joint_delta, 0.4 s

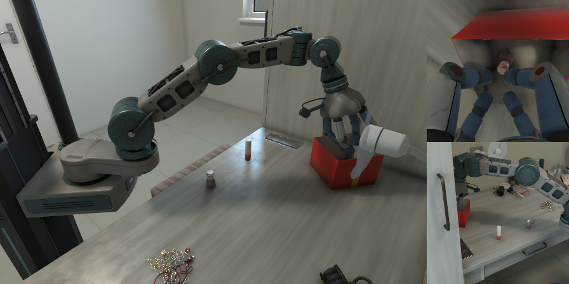R joints 14 -23 51 44 39 61 -75, 810 -72 110, 34 -25 -91, 68 73 6, 29, tips 0 -24 157, 24 0 157, 0 24 157, -24 0 157. Torso joints 444. Camera 407 -687 493, 3 87 -49, 100 -6 -4

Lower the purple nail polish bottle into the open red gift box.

R682272311772411438671503t500498500i501500500m500501500r498500500
